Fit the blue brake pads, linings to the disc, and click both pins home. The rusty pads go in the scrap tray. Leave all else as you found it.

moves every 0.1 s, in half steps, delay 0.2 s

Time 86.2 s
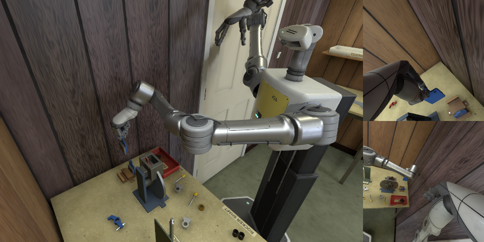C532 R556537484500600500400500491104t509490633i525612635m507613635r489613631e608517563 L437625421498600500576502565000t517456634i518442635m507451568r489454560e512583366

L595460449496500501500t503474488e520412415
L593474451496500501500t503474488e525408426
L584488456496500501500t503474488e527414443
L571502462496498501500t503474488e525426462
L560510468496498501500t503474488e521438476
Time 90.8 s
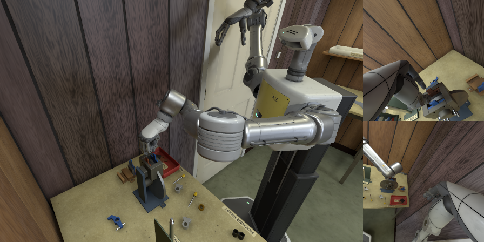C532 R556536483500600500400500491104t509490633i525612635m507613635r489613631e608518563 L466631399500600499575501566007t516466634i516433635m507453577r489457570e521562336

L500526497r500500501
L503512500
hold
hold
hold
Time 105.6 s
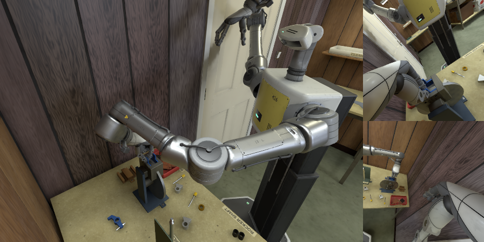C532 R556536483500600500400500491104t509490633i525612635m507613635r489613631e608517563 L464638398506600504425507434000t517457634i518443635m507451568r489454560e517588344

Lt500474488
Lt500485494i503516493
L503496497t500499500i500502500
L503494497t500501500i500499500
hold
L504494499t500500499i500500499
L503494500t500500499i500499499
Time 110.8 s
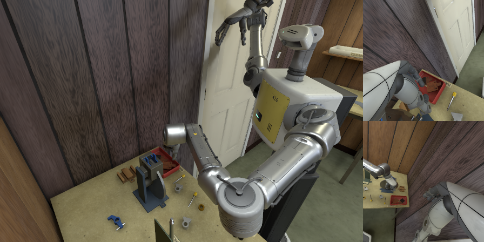C532 R556536483500600500400500491104t509490633i525612635m507613635r489613631e608518563 L492655421502600502528501404007t517467621i519434622m507453579r489456570e534601316

L508554517498468504500t500501500
L508556517497466503500
L506556516499466501500
L506556516499466501500
L506550516499470501500
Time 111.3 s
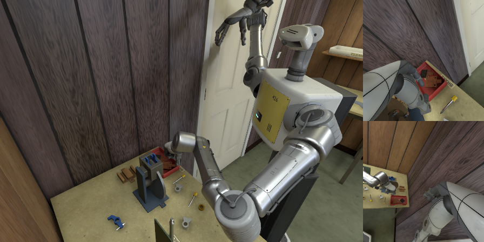C532 R556536483500600500400500491104t509490633i525612635m507613635r489613631e608518563 L493669426501600501555500416011t517468622i518430624m507453581r489456572e537619322

L506542513499474501500
L504526507499484501500
hold
hold
hold
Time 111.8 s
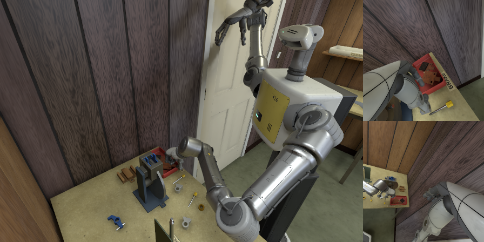C532 R556536483500600500400500491104t509490633i525612635m507613635r489613631e608517563 L494679429501600500571500430011t517468622i518430624m507453581r489456572e541631327

L517516498501504499500
L533536497504506496500
L545552497507508493500
L548558497507508493500
L540560496506506495500
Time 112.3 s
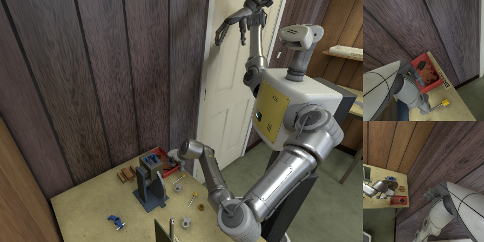C532 R556536483500600500400500491104t509490633i525612635m507613635r489613631e608518563 L498684429502600502569500428011t517468622i518430624m507453581r489456572e545635326

L528554499504504496500
L513542499
L504532499
L501518499
hold
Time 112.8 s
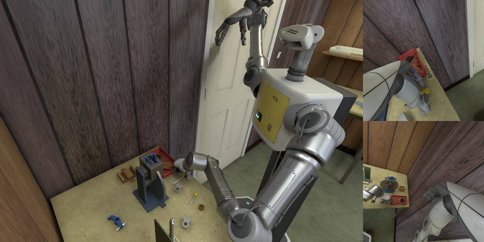C532 R556536483500600500400500491104t509490633i525612635m507613635r489613631e608517563 L505698429506600505566500425011t517468622i518430624m507453581r489456572e552641325

Li499500500
hold
Lt500499500i499501500
Lt501495500i501504500
hold
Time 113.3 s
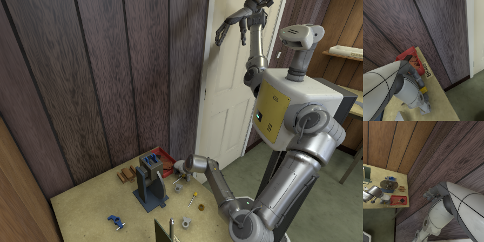C532 R556536483500600500400500491104t509490633i525612635m507613635r489613631e608517563 L505699429506600506566501425010t517468622i518431623m507453581r489456572e552642325

Lt501495500i501504500
Lt501496500i500504501
Lt501496500
Lt500499500i499500500
Lt500497498i500502498m500500498r500500498
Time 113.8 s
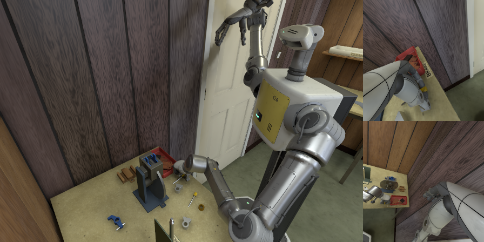C532 R556536483500600500400500491104t509490633i525612635m507613635r489613631e608517563 L505699429506600506566501425003t517463622i519435623m507453580r489456572e552642325

Lt500494497i501505497m500500496r500500497
Lt500494498r500500497
Lt500495499m500500496r500500497
Lt500495499i501505499m500500497r500500497
Lt500495499m500500497r500500497
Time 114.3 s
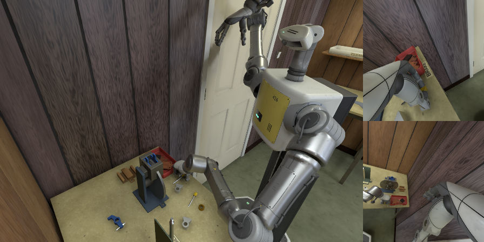C532 R556536483500600500400500491104t509490633i525612635m507613635r489613631e608517563 L505699429506600506566500425001t518462621i519436622m507453577r489456569e552642325

Lt500495499m500500497r500500497
Lt500494498m500500497r500499497
L503498500
L503482500t500494498m500500497r500499497
L501460499e482474492
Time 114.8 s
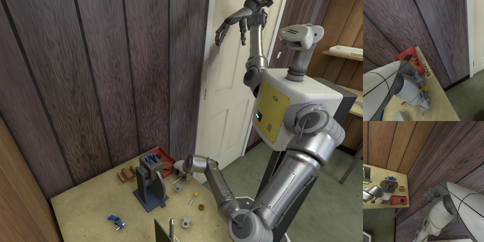C532 R556536483500600500400500491104t509490633i525612635m507613635r489613631e608517563 L505699429506600506566500425001t518462622i519436623m507453572r489456564e552642325

L492430497
L482406498499500501500t500494498i501506497m500499498r500499498
L472390499497500503500
L468382497497500503500
L468378497497500503500
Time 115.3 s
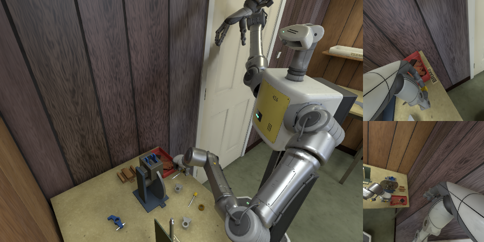C532 R556536483500600500400500491104t509490633i525612635m507613635r489613631e608517563 L502684429505600505566500425001t518461622i519436623m507453568r489454561e545631323

L468380497496500504500
L466386493e455414498
L465398488497500503500t500494498i501506498m500499500r500499500e465418494
L466424480t500494498
L471450477t500494498
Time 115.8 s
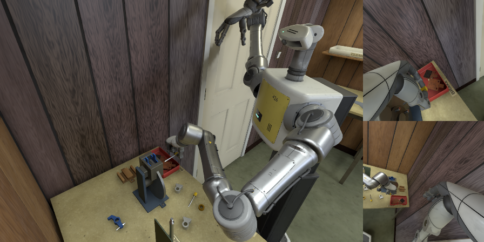C532 R556536483500600500400500491104t509490633i525612635m507613635r489613631e608517563 L493654427503600502567500425001t518461622i519436623m507452568r489454560e533611322

L483476481t500494498
Lt500494498
Lt500494498
Lt500494498
Lt500494498
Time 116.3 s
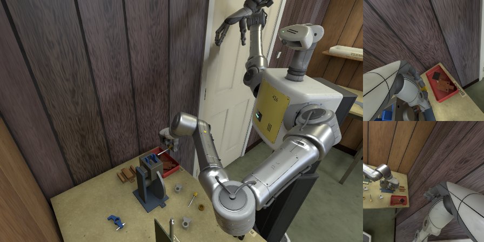C532 R556536483500600500400500491104t509490633i525612635m507613635r489613631e608517563 L488645424502600502567500425002t518461622i519436623m507451568r489453560e532605320

Lt500494498
Lt500494498
L500496492497502506500t500494498
L499492487494504508500t500494498
L496492487t500494498
L495498491t500494498
L495502494t500494498
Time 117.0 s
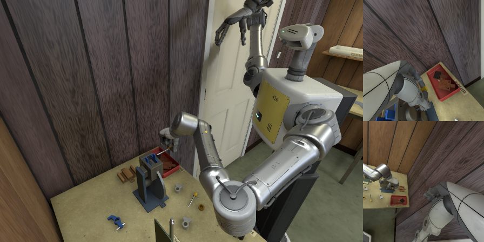C532 R556536483500600500400500491104t509490633i525612635m507613635r489613631e608517563 L487645422499600499565500424002t518461622i519436623m507451568r489453560e532604320

L497502497t500494498
L497502497t500494498
L499502499t500494498
L497502500t500494498
L496502498t500495498
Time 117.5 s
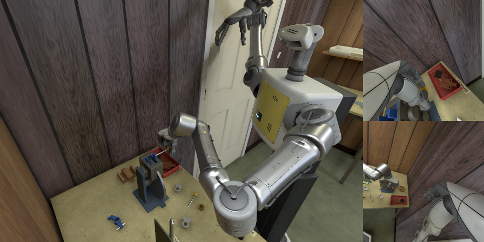C532 R556536483500600500400500491104t509490633i525612635m507613635r489613631e608517563 L486646421499600499565500424002t518461622i519436623m507451568r489453560e533604319

L496500496t500495498
L497498494t500494498
L499496493t500494498
L499496493t500494498
L500496494t500494498
